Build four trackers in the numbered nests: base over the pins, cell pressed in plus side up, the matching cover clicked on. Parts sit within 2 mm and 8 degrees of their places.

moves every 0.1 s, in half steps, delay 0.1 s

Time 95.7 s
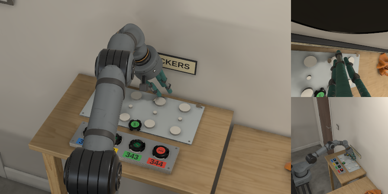C543 R518761541539589525574454549030e481677466

hold
hold
R502504499
R503510498502502499500
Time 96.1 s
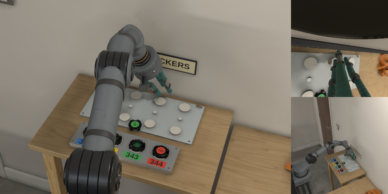C543 R518761541539588525574453549030e481678467

R502514499
R499516498500500500500
R492510498
R483506497
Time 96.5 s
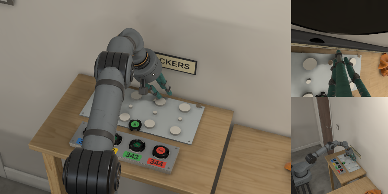C543 R518764541540588525574453548030e480679467

R476500497
R479500498
R487500499
hold
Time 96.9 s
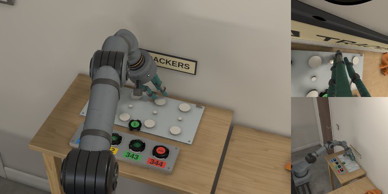C543 R513764540540588526574453548030e478678467

hold
hold
hold
R497496502502502506500
R493494505505506514500
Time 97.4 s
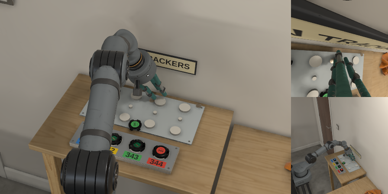C543 R513764540539588526574453548030e478678467

R490494510507510524500
R484500511508514533500
R480502514509516538500
R479504515507516539500
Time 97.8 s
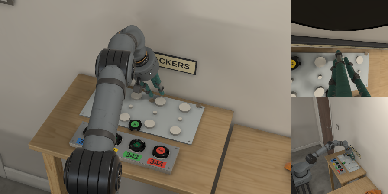C543 R511764542524593528586466538030e485677466

R484506511506512533500
R490508507504508524500
R493506505502504513500
R497502502502502506500
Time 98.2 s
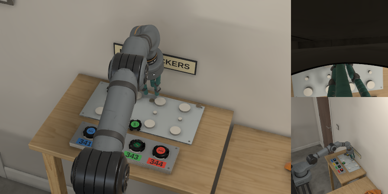C543 R508765544507595530594484530030e490681466

R500500500
hold
hold
hold
